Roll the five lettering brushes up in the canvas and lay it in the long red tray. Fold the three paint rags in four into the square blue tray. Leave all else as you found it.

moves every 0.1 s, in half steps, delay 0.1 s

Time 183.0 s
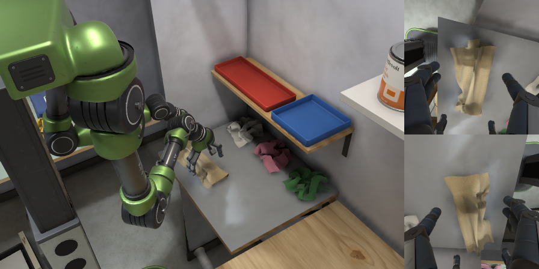C539 R485751518506600504417507444115t500434645i512565647m488565646e445699422 L462751548506600504580492560115t500567646i512435647m488435647e365697499

R520502510502500495500 L518502510502500495500
R520502510504500494500 L518504510502500495500
R520502510504500494500 L518504510504500494500
R520504510504500494500 L518506509504500494500
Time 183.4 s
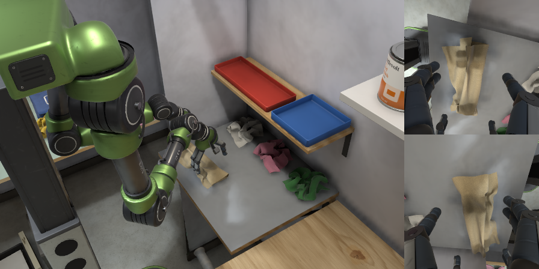C539 R489751520509599506417511445115t500434645i512565647m488566646e446699424 L465752550509599506580489559115t500567646i512435647m488435647e367697499

R520508510502500495500 L517510507
R518512510502500495500 L513516506502500495500
R515516507 L510520503
R510522505 L505522502
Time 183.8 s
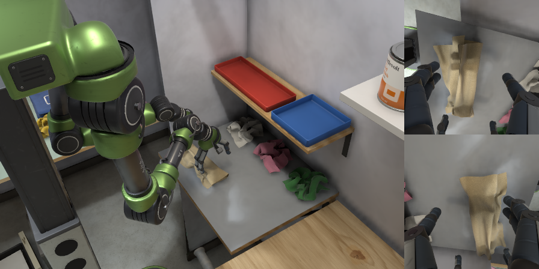C539 R492753522511599507418513445115t500434645i512565647m488566646e446699425 L467754551511599507579487559115t500567646i512435647m488435647e369698500

R507524502 L503522501
R502526499 L500522500
R502526499 L500524500
R499526498 L499524498
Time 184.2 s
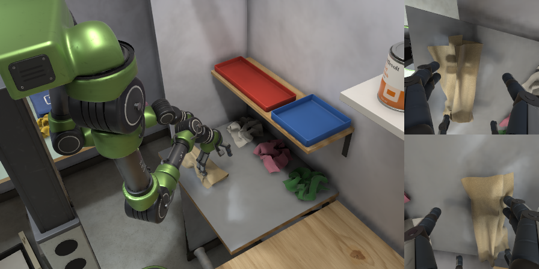C539 R493757522512599507418513445115t500434645i512565647m488566646e447699426 L468758551512599507579486559115t500567646i512435647m488435647e369698500

R500524500 L499522498
R499522498 L499520498
R500518500 L500516500
R499514498 L500512500
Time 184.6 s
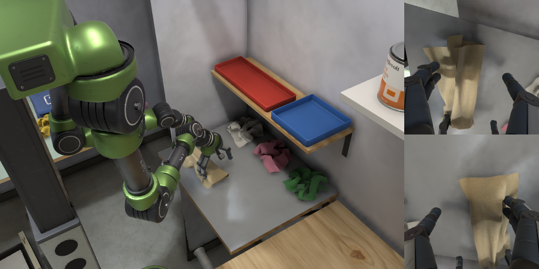C539 R493761522512599507418513445115t500434645i512565647m488566646e447699427 L468761552512599507579486559115t500567646i512435647m488435647e370698501

R499510498 L499508498
R499504498 L499504498
hold
hold
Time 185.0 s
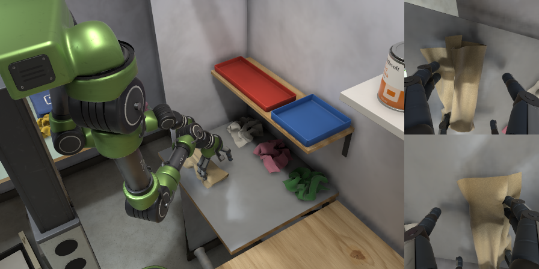C539 R493763522512599507418514445115t500434645i512565647m488566646e447699427 L468763552512599507579486559115t500567646i512435647m488435647e370698501

hold
L499500498
R499500498
R499502498
L499500498
R499502498 L499502498
hold
R496502495 L494502496
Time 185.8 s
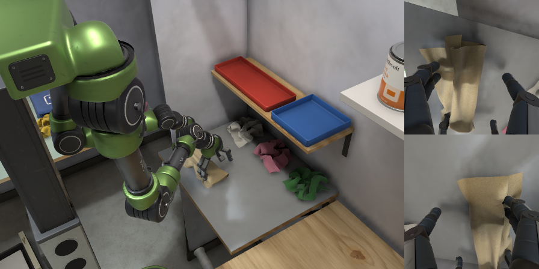C539 R493763522512599507418514445115t500434645i512565647m488566646e447698427 L468763552512599507579486559115t500567646i512435647m488435647e370698501

R490502491 L489502493
R487502488 L486502490
R485502486 L484500491
R484502484 L484500491
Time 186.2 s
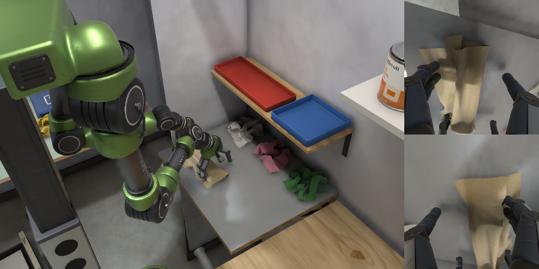C539 R492764521512599507418514445115t500434645i512565647m488566646e446699425 L467763551512599507579486559115t500567646i512435647m488435647e368697500

R484502484 L484502491
R484502484 L484502491
R485504486 L484502491
R485504486 L482504491
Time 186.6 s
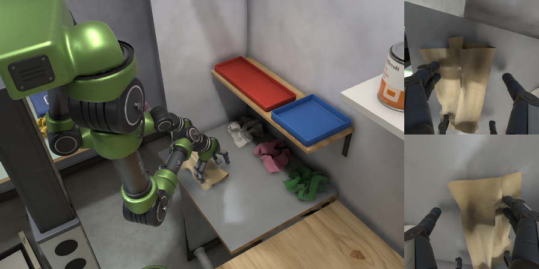C539 R490764519512599507418513445115t500434645i512565647m488566646e445699423 L465764550512599507579486559115t500567646i512435647m488435647e366697499

R485504486i500501499 L482504490
R484504484i500502499 L482504490
R486504484501500497500 L482504490
R489502487i500502500 Li500499500
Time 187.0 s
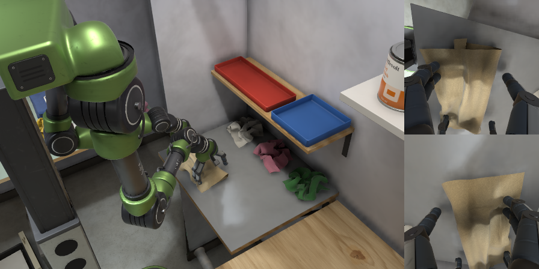C539 R488764517511599507418513445114t500434645i512565646m488565646e445699421 L462764548511599507579487559115t500567646i512435647m488435647e364696498

hold
hold
R499504496
Li500499500
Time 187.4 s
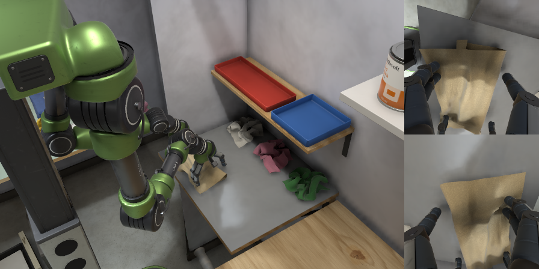C539 R487764516512599507418514445115t500434645i512566646m488565646e444699420 L461764548511599507579487559115t500567646i512435647m488435647e364696498

hold
R499502496t500509500i500491500m500491500 L497500497t500492500i500508500m500508500
R499498496t500512500i500487500m500487500 L497498497t500489500i500512500m500512500
R499494498t500512500i500487500m500487500 L497492499t500489500i500512500m500512500
R499488498500500500500t500512500i500487500m500487500 L500488500t500489500i500512500m500512500
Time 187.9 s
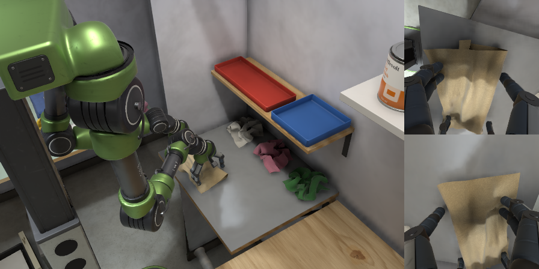C539 R487764516512599507418514445093t500444646i512555646m488554646e444699420 L461764548512599507579487559095t500557646i512445646m488445647e363696498

R499482498t500512500i500487500m500487500 L499484498500500500500t500489500i500512500m500512500
R499480498t500512500i500487500m500487500 L499482498t500489500i500512500m500512500
R499480498t500512500i500487500m500487500 L497480497t500489500i500512500m500512500
R497482497t500512500i500488500m500488500 L497480497t500489500i500512500m500512500
